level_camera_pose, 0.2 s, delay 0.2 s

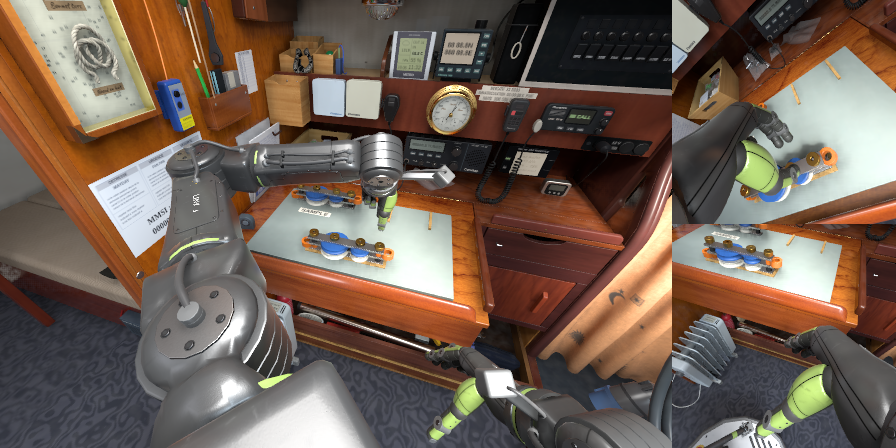R 155 467 165, -51 86 5, 29 12 95, 96, tips 15 -12 123, 21 106 124, 4 106 125, -13 107 122, -28 104 102. L 107 375 486, 0 100 2, -22 2 -98, 30, tips 15 -25 124, 24 -70 125, 6 -70 125, -10 -40 65, -22 -39 59. Base. Head 59 38. Camera 531, 0 62 78, 100 0 0
R539617291449586505529512595096t500500500i500500500m500500500r500500500l500500500 L527594371500600502478502402030t500500500i500500500m500500500r500500500l500500500 B500500500 E500500

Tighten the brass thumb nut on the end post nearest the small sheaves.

L523585362500600501478501402050t500511501i500490500m500491501l501500500
